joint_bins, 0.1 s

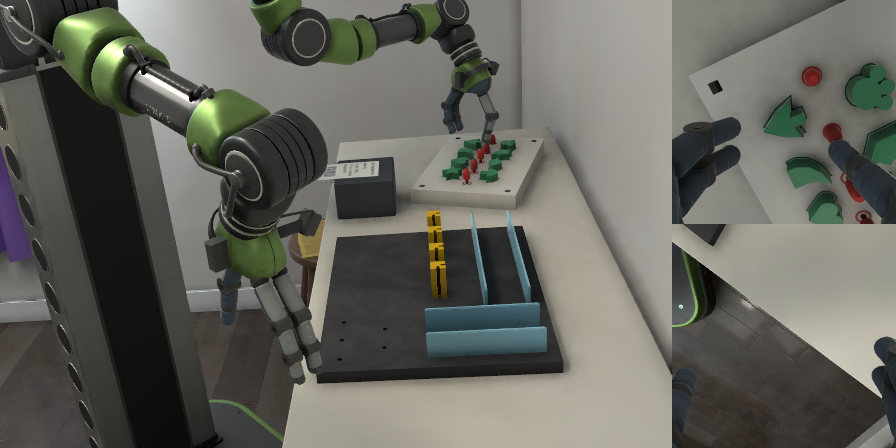R joints -8 58 17 6 -115 9, 664 -124 174, 0 0 -100, 100 0 0, 126, tips 0 -75 146, 12 74 147, -12 74 147. L joints 83 16 74 36 -86 96, 196 702 72, -7 0 -100, 100 1 -7, 65, tips 0 42 147, 12 -40 147, -12 -40 147. Torso joints 744. Base. Camera 1334 -499 656, -73 53 -42, 63 77 -11

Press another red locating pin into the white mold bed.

128 128 128 128 128 128 255 128 128 128 128 128 128 128 128 128 124 122 137 128 128 133 133 128 128 128 128 128 128 128 128 128 128 128 128 128
